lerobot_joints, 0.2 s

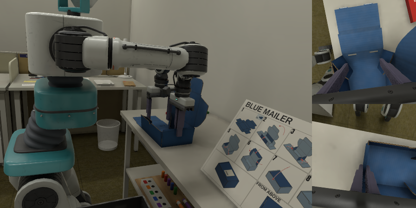R joints 90 13 -105 79 -88 75 -115, 492 -38 59, 0 -1 -100, -2 100 -1, 8. L joints 80 35 -92 92 81 -83 -31, 488 162 57, 1 0 -100, 100 2 1, 99. Torso joints 358. Base. Camera -11 -870 447, 41 87 -27, 91 -40 8
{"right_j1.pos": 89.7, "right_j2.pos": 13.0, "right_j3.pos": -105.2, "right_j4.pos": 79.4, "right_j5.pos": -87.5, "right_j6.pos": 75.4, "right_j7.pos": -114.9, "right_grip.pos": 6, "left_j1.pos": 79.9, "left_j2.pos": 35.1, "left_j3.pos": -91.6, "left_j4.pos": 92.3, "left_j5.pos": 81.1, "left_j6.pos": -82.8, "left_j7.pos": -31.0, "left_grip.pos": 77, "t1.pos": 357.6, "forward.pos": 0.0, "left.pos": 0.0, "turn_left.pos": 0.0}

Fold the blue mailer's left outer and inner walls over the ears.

{"right_j1.pos": 89.7, "right_j2.pos": 12.9, "right_j3.pos": -105.3, "right_j4.pos": 79.4, "right_j5.pos": -87.7, "right_j6.pos": 75.4, "right_j7.pos": -114.8, "right_grip.pos": 4, "left_j1.pos": 79.6, "left_j2.pos": 39.0, "left_j3.pos": -91.2, "left_j4.pos": 93.3, "left_j5.pos": 81.2, "left_j6.pos": -82.6, "left_j7.pos": -33.9, "left_grip.pos": 77, "t1.pos": 357.4, "forward.pos": -0.2, "left.pos": 0.0, "turn_left.pos": 0.0}
